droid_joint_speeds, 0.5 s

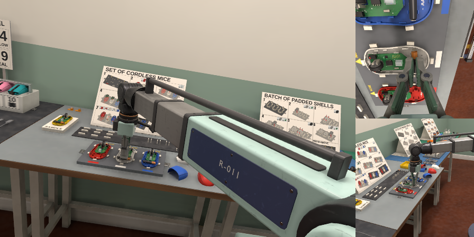R joints 56 87 117 117 0 -87 123, 438 -574 838, 0 0 -100, -2 100 0, 4. Torso joints 613. Camera 290 207 1275, -2 -94 -33, -99 -3 16

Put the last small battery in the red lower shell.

[0.05, 0.06, 0.003, 0.003, 0.00, -0.06, -0.05, 0.81, 0.001]
